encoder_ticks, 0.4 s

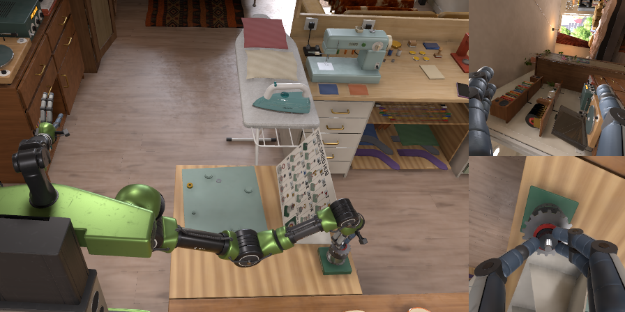R joints 78 54 66 11 -82 165, 252 -911 894, 0 0 -100, -49 87 0, 17, tips 0 -18 145, 12 15 146, -12 18 147. L joints 0 18 138 0 -87 0, 642 220 1121, 95 0 32, 32 0 -95, 126, tips 0 75 145, 12 -74 147, -12 -74 147. Torso joints 422. Base. Camera -622 -440 2203, 70 -3 -71, 3 -100 7
2934,2668,2801,2176,1116,3926,17,0,-18,145,12,15,146,-12,18,147,2050,2254,3617,2051,1056,2048,126,0,75,145,12,-74,147,-12,-74,147,422,0,0,2048

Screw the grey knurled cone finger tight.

2974,2754,2623,2469,972,3413,29,0,-24,145,12,22,146,-12,23,147,2050,2254,3617,2051,1055,2048,126,0,75,145,12,-74,147,-12,-74,147,422,0,0,2048
